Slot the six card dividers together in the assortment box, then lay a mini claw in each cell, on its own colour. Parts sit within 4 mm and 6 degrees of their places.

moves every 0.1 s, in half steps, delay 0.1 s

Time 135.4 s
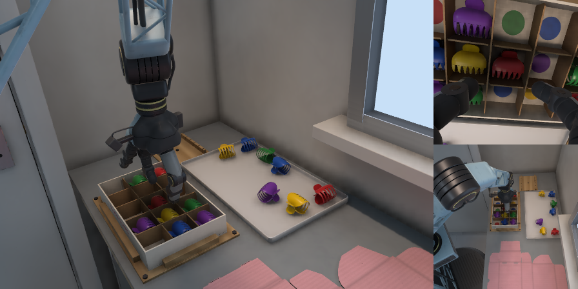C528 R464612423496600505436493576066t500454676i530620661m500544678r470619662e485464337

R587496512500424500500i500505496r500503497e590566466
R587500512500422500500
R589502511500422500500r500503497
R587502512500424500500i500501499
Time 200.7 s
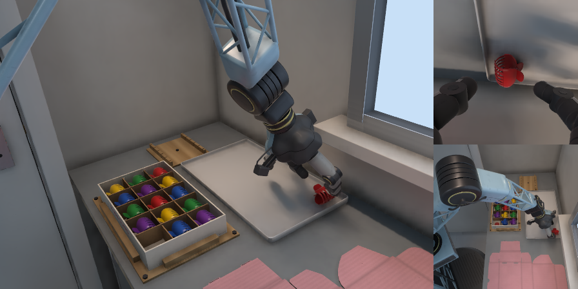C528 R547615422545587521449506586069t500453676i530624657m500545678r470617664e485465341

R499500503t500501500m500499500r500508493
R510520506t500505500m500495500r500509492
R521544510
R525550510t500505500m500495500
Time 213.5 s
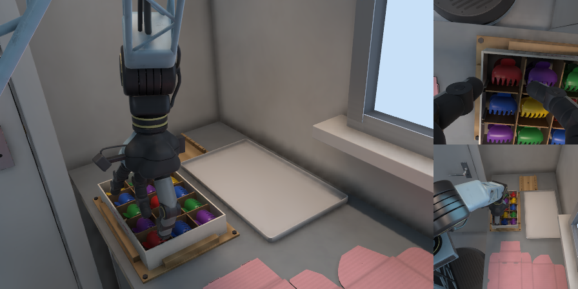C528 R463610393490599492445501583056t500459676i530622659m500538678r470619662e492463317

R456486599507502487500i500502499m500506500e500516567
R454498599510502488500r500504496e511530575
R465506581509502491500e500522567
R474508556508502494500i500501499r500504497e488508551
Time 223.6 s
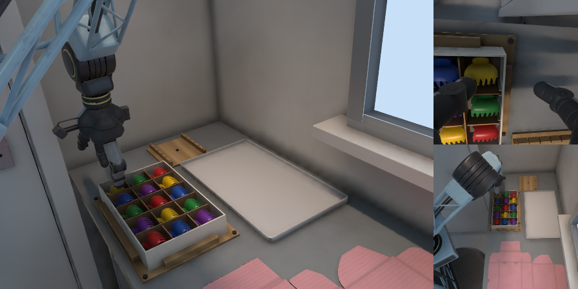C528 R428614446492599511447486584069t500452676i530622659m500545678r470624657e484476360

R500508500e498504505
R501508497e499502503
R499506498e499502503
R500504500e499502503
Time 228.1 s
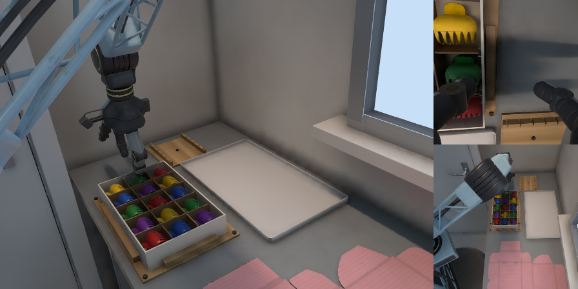C528 R438615459493599512448486584069t500452675i530622659m500545678r470624657e488484365

R501502493
R497502495t500499501
hold
R496502497
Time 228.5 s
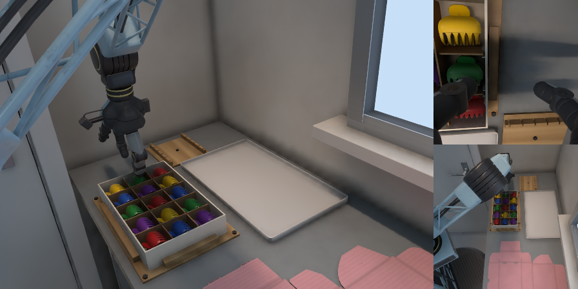C528 R438615458493599511448487584069t500453676i530622659m500545678r470624657e488483364

R496500497
R496500496
R496498497t500499500
R496498497
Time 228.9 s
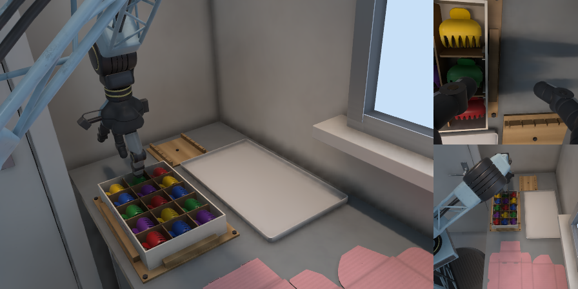C528 R437615458493599511448486584069t500452676i530622659m500545678r470624657e488483364

hold
hold
hold
R502496499t500501500
R504492496
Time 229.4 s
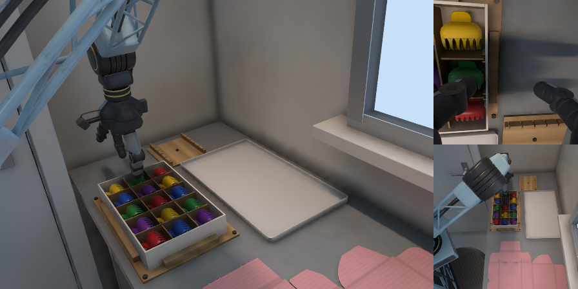C528 R437615457493599512448486584070t500452676i530622659m500545678r470624657e488483364

R520492477
R534494461e520486459
R539498453e522486455
R535502458e519490461
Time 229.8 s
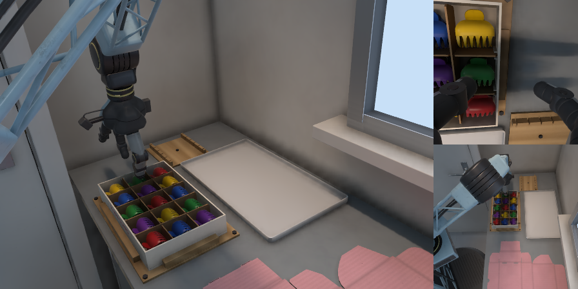C528 R441613453493599512448486584069t500452676i530622659m500545678r470624657e490480359

R519504475
R508504489
R501506497
R501506497
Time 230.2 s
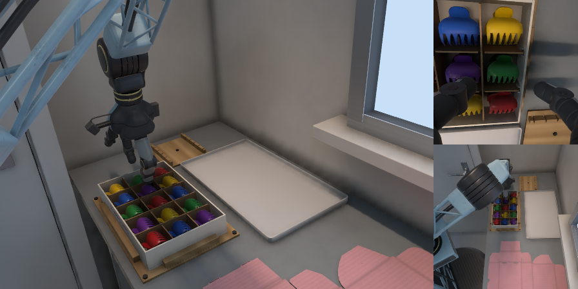C528 R445614447492599512448486584069t500452676i530622659m500545678r470624657e492479354

R501506497
R500506500
R501504497
R501504493
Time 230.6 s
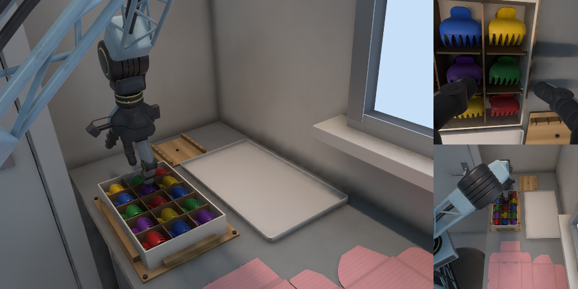C528 R446615447493599512448486584069t500453676i530622659m500545678r470624657e492479354

Rt500499500
R498502496
R497502499
R496502497
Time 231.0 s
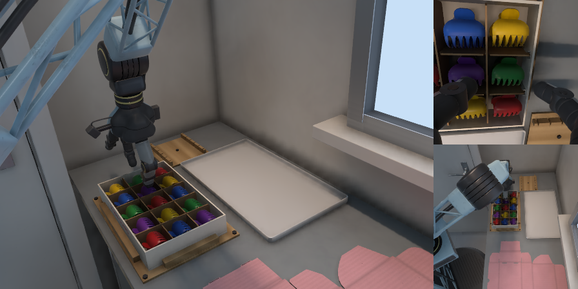C528 R446615446493599511447487584069t500453676i530622659m500545678r470624657e492479354

R496500497t500499500
R496498497
Rt500499500
R499496498
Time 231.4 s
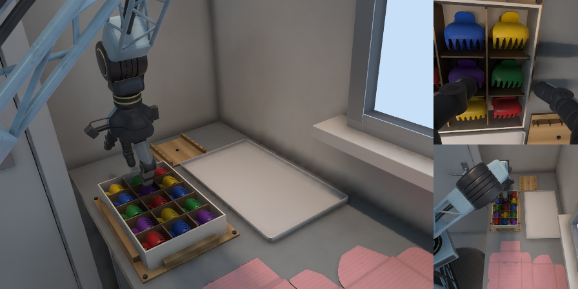C528 R445615445493599511448487584069t500452676i530622659m500545678r470624657e492478354

R499494498
R504492494
R520492477
R535494458e516488456
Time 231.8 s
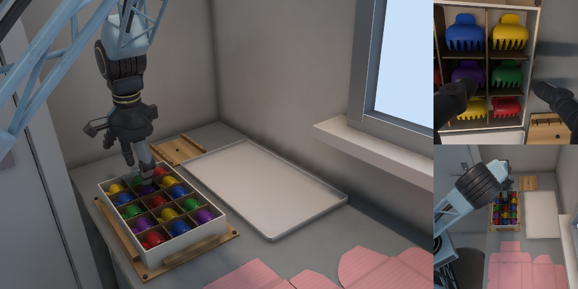C528 R445614445493599512448486584070t500452676i530622659m500545678r470624657e492478353

R539498449t500501500e519488450
R534502456t500501500e517492458
R521504476t500501500
R509506491t500500501
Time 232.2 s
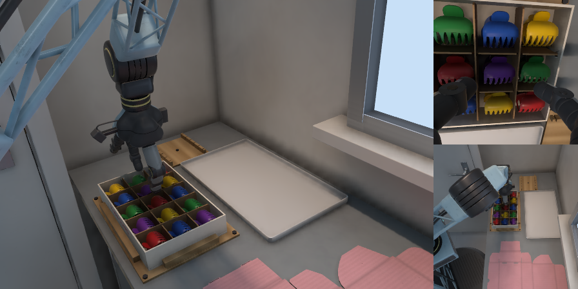C528 R452613436493599512448486584069t500452676i530622659m500545678r470624657e495475343

R501506497t500499500
R501506497t500499500
R501504497
R502506499
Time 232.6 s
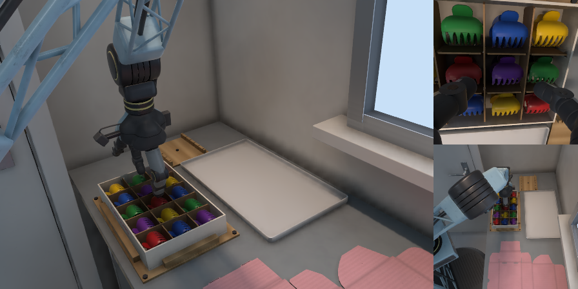C528 R453614434493599512448486584070t500452676i530622659m500545678r470624657e495475343

R501504497
R501504493t500501500
hold
R498502496
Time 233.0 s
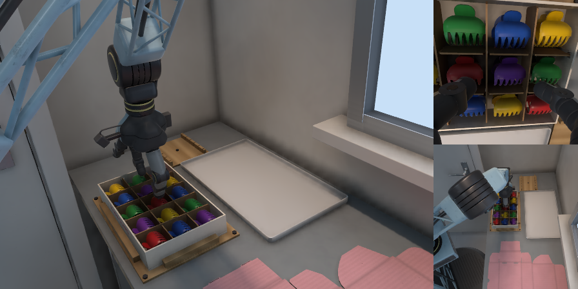C528 R454615434493599511448486584069t500452676i530622659m500545678r470624657e495475342

R496502497
hold
R498500496
R498498496
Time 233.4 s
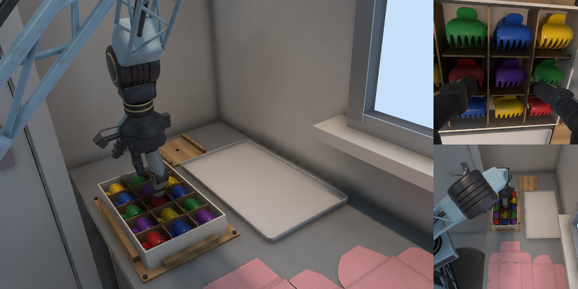C528 R453615433493599511447487584069t500453676i530622659m500545678r470624657e495475342

R496498497t500499500
R496496497
hold
hold
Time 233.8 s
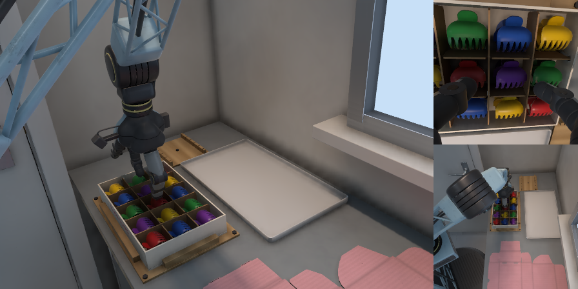C528 R453615433493599512448486584069t500452676i530622659m500545678r470624657e495474342

hold
R502498499
R504494496
R518492478
R530494458
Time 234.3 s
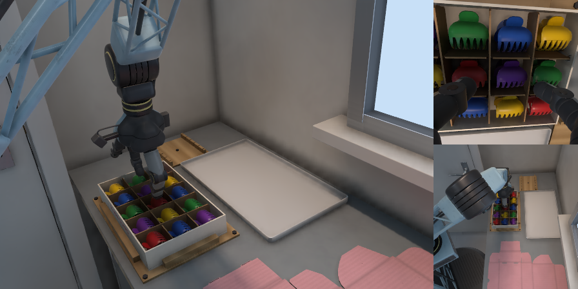C528 R453614432493599512448486584070t500452676i530622659m500545678r470624657e495474341

R535498449e512490449
R531502455e513494455
R519504475
R506504490
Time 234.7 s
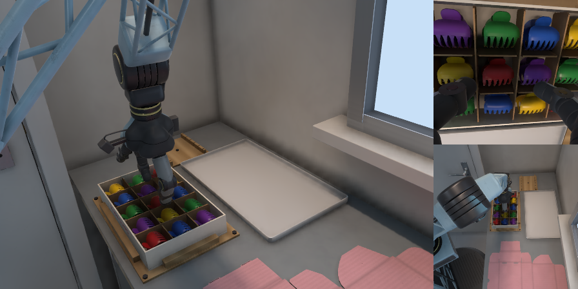C528 R459613423493599512448486584070t500452676i530622659m500545678r470624657e497471332

R501506497
R501506497
R502506499
R502506499
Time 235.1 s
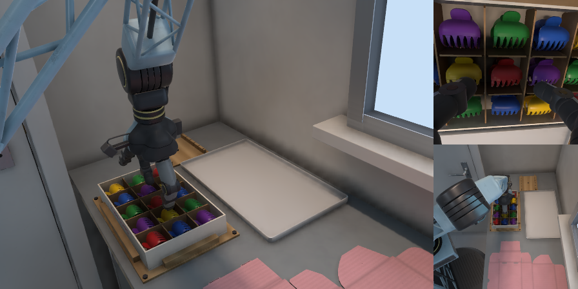C528 R460614422493599512448486584070t500452676i530622659m500545678r470624657e497471331

R503504496
R501502493
R499502494
R498502496
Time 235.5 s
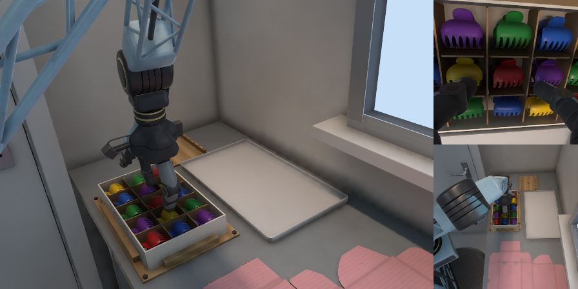C528 R461615421493599511448486584069t500452676i530622659m500545678r470624657e497471331

R498502496
R496500497
hold
R497498499
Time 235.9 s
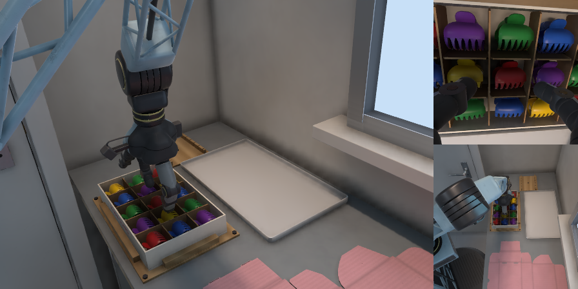C528 R460615420493599511447487584069t500452676i530622659m500545678r470624657e497471331

R498498496t500500501
R498496496
R499494498
R503492496
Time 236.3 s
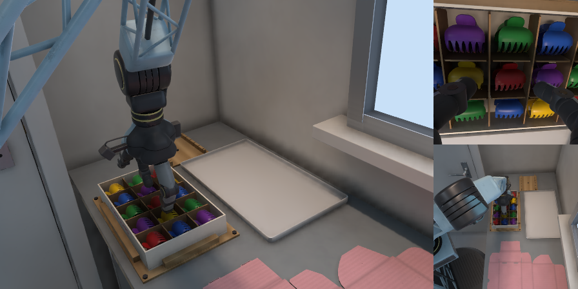C528 R460615420493599512448486584070t500452676i530622659m500545678r470624657e496470330

R517492480t500500499
R530494462
R534498456e511496452
R530502462
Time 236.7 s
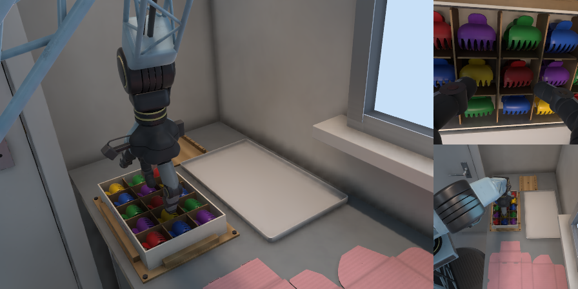C528 R463613416493599512448486584069t500452676i530622659m500545678r470624657e496469325

R518506478
R507506492
R502506499
R504506498
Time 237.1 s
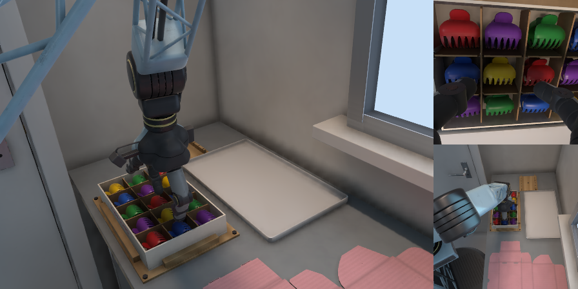C528 R467614411493599512448486584070t500452676i530622659m500545678r470624657e498469320

R503504496
R501506497
R500504496
R499502494
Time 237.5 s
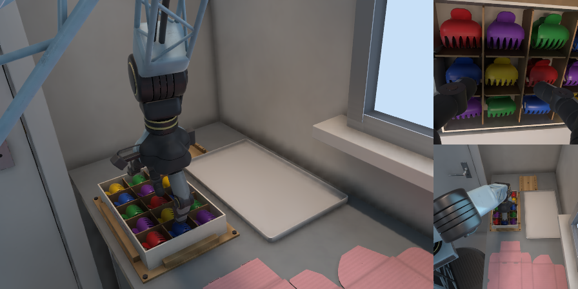C528 R468615410493599512448486584069t500452675i530622659m500545678r470624657e498469320

R499502494t500500501
R498502496
R498500496
R496500497t500499501
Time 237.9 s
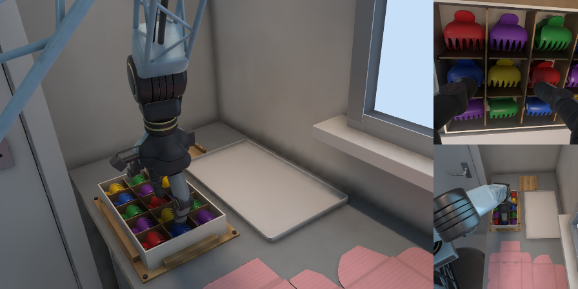C528 R468615409493599511448487584069t500453676i530622659m500545678r470624657e498469320

R496500497
R497498499t500499500
R497498499
R496498497
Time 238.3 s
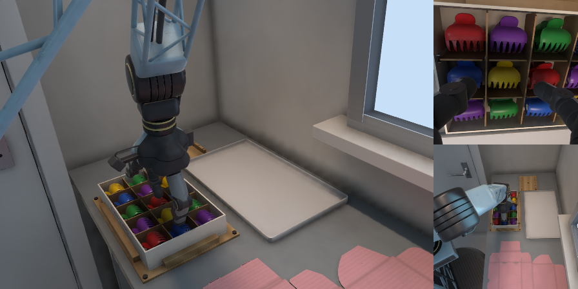C528 R467615409493599511448487584069t500452676i530622659m500545678r470624657e497468319

hold
hold
hold
hold
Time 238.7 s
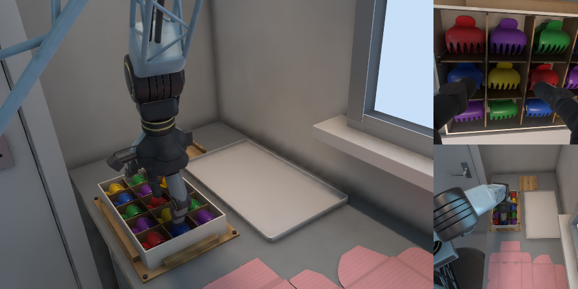C528 R467614409493599512448486584070t500452676i530622659m500545678r470624657e497468319

R503494501
R507492505
R529492521
R550496537e530530503
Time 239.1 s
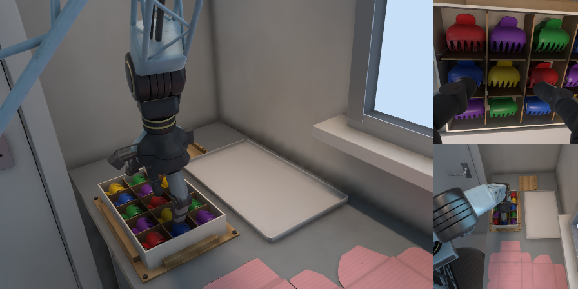C528 R467614409493599512448486584070t500452676i530622659m500545678r470624657e497468318

R561500545e537536506
R554502540e531532509
R532504524
R513506509
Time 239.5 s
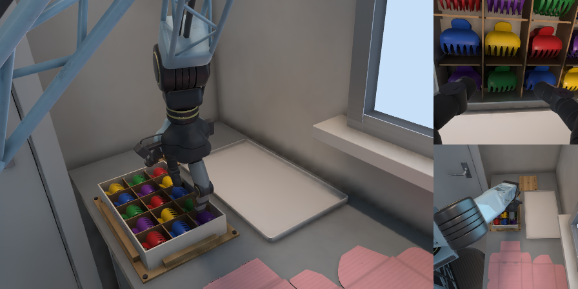C528 R478613417492599511448486584070t500452676i530622659m500545678r470624657e504474319

R503506501
R501504497
R501506497
R501506497
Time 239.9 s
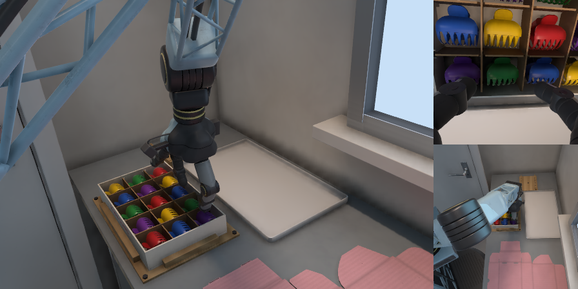C528 R480615418493599511448486584070t500452676i530622659m500545678r470624657e505476320

R500504496
R501504493
R499504494
R498502496
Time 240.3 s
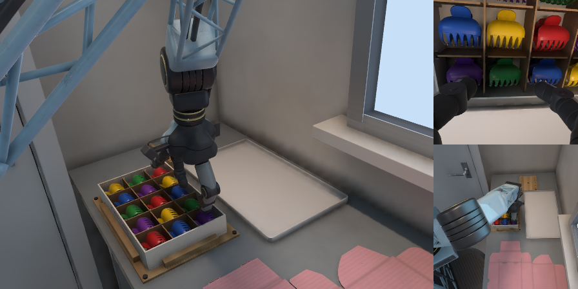C528 R480615417493599511448487584069t500452676i530622659m500545678r470624657e505475320

R496502497
R496500497
R496500497
R496498497
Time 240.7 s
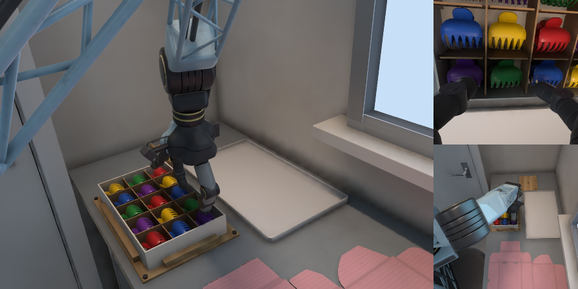C528 R480615417493599511448487584069t500452676i530622659m500545678r470624657e504475320

R498498496
R498496496
R497494499
R496492504
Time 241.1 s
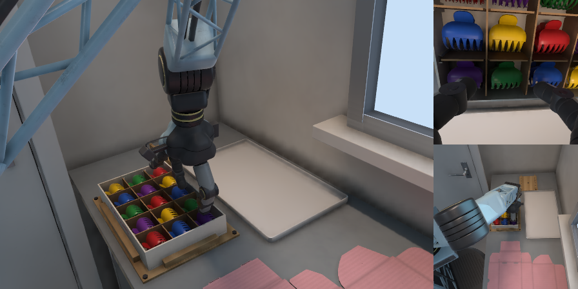C528 R479615416493599512448486584070t500452676i530622659m500545678r470624657e504474319

R488494522
R480496539
R475500548
R476502546e501514542
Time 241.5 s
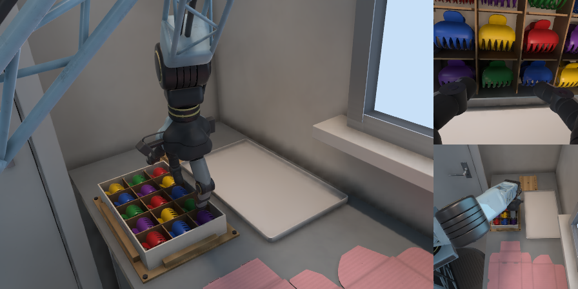C528 R477613420493599512448486584070t500452676i530622659m500545678r470624657e503474322

R485504528
R495506512
R500508500
R502508499
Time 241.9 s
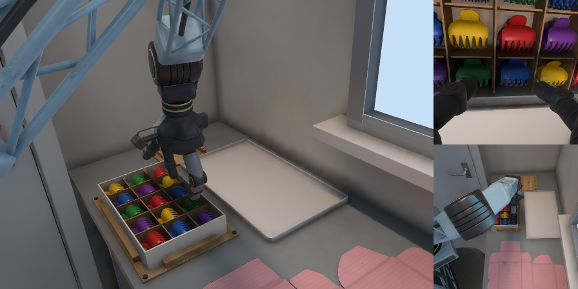C528 R474614426493599511448486584070t500452676i530622659m500545678r470624657e503477329

R500506500
R500504500
Rt500501500
R500504500
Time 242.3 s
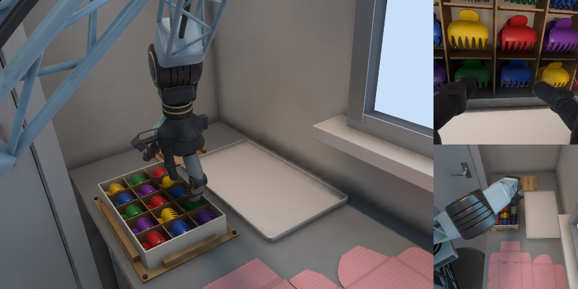C528 R474615426493599511448487584070t500451676i530622659m500545678r470624657e503477329

hold
R498502501
R500498500
R500494500t500502500
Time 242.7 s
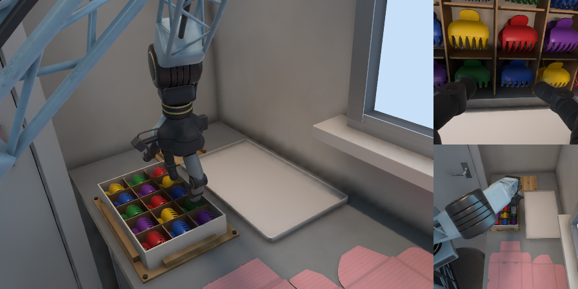C528 R474615426493599511448487584070t500451676i530622659m500545678r470624657e503477330

hold
Rt500501500
Rt500499500
Rt500499500
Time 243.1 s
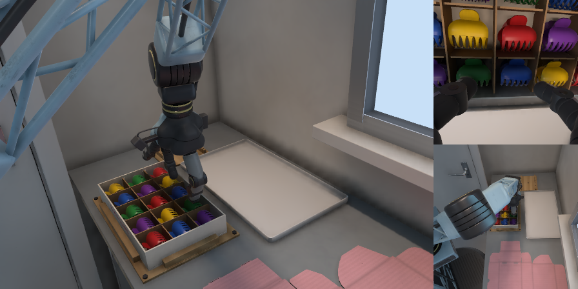C528 R474614426493599512448486584069t500453676i530622659m500545678r470624657e503477329

hold
R500496500
R497494504
R488494517
R479496533
R465498556
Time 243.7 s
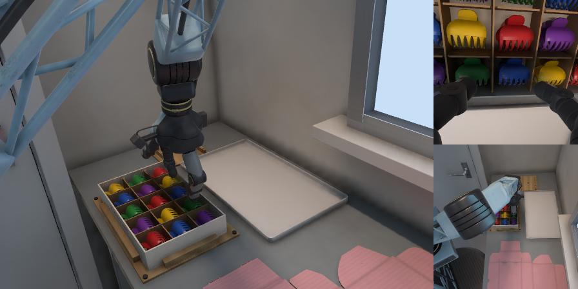C528 R473613428493599512448486584069t500452676i530622659m500545678r470624657e503476330

R457498571e490520565
R456502569e490522564
R466504553e489518550
R481506530
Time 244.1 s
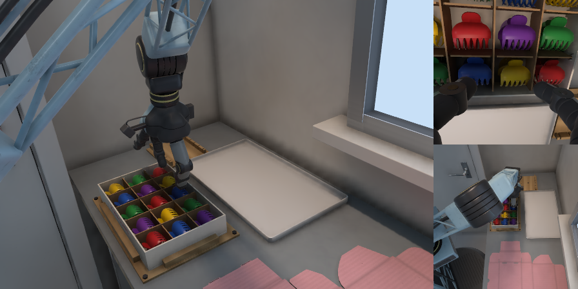C528 R465613440493599511448487584069t500452676i530622659m500545678r470624657e501480342

R495506512
R501508502
R501510497
R499508498
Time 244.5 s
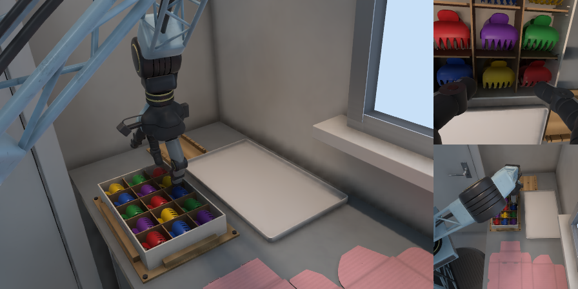C528 R463615444493599511448486584069t500452676i530622659m500545678r470624657e500482346

R501504497
hold
R503502496
R503498496
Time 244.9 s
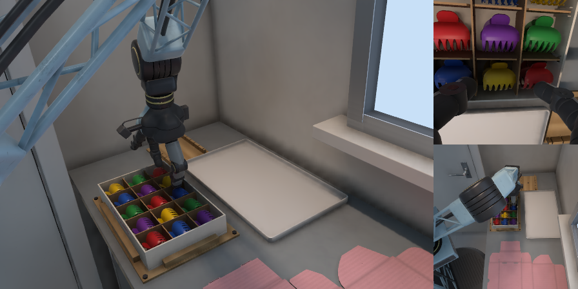C528 R463616444493599512448486584069t500453676i530622659m500545678r470624657e500482346

R502492499
R499490503
R496490506
R488492526
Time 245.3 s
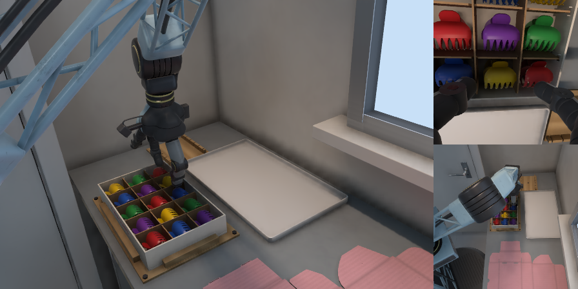C528 R463614444493599512448486584069t500452676i530622659m500545678r470624657e500481345

R480492548
R475498557
R479502547e493520539
R488504526e498516523
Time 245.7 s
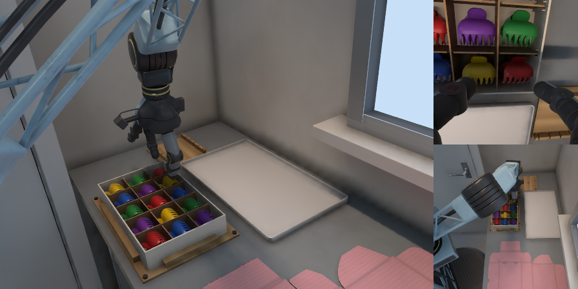C528 R459613452493599511448486584069t500452676i530622659m500545678r470624657e498483352

R496504511e502508508
R500504500
R500506496
R501508497
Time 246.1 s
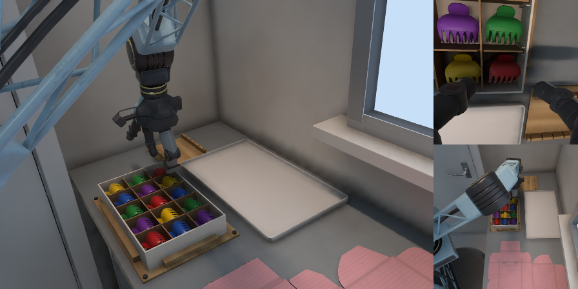C528 R458614455493599512448486584069t500452676i530622659m500545678r470624657e498485355

R501506497
R501504497
R499504494
hold
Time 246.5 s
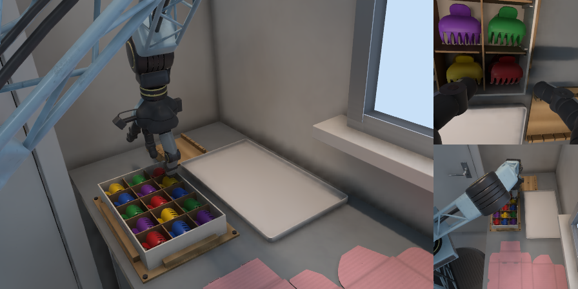C528 R458615455493599511448487584069t500453676i530622659m500545678r470624657e498485355

R496504496
hold
R496502497
R496500496
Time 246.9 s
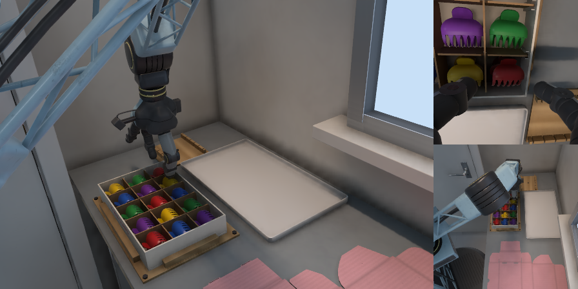C528 R457615454493599511447487584069t500453676i530622659m500545678r470624657e497485355

R496500496
R496498496
R496496497t500499500
hold
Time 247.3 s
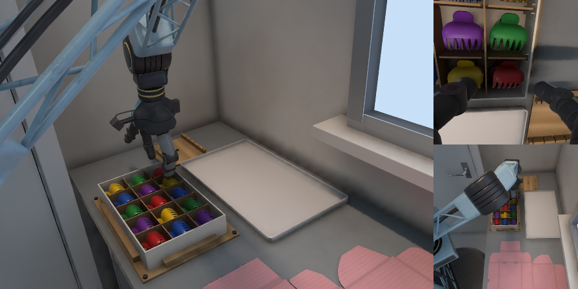C528 R457615453493599511448486584069t500452676i530622659m500545678r470624657e497484354

hold
hold
hold
R498496501
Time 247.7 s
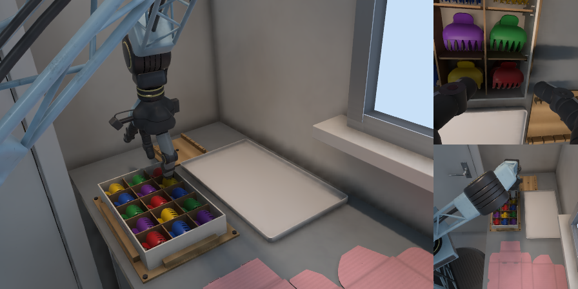C528 R456614453493599512448486584070t500452676i530622659m500545678r470624657e497484354

R496492506
R485492532
R473496558
R469502567e485528555
